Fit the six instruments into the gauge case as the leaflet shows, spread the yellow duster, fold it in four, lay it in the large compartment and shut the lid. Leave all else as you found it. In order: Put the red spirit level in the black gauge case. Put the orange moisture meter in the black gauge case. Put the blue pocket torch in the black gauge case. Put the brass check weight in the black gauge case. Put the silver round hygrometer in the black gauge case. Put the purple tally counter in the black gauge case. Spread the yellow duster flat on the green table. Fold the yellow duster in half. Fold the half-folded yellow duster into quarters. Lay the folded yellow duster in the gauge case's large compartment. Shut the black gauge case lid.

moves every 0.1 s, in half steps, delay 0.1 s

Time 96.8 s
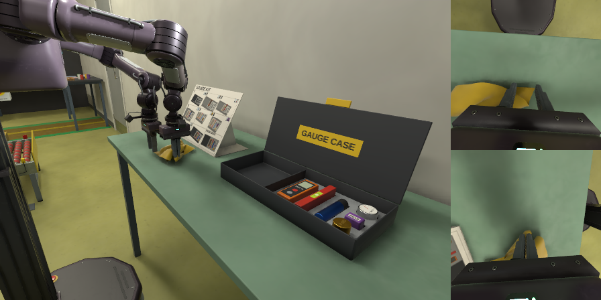C521 R451599480500600500418500443002e463498415 L420604506500600500442500582039e368505548

L515510511
L508508505
L502512502500502498461
hold
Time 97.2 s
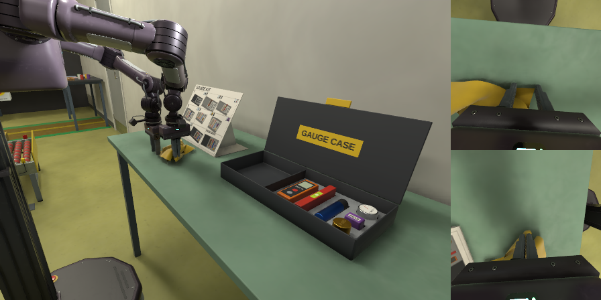C521 R451599480500600500418500443002e463498415 L423607507500600500442500581039e369506547

hold
hold
hold
hold
